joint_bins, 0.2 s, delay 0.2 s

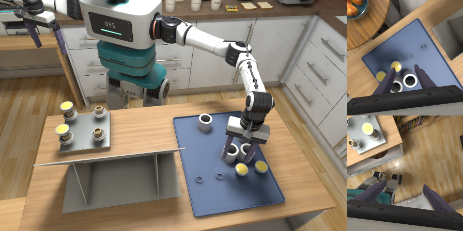R joints 111 70 -73 137 -57 109 -106, 259 -259 232, 0 0 -100, 0 -100 0, 128. L joints 87 82 -79 66 88 -91 -12, 422 647 114, 11 0 -99, 8 -100 1, 66. Torso joints 369. Base. Camera 928 560 837, -63 -20 -75, -35 93 5

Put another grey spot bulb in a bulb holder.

128 128 128 128 128 128 128 255 122 128 127 124 130 136 125 132 128 128 128 128
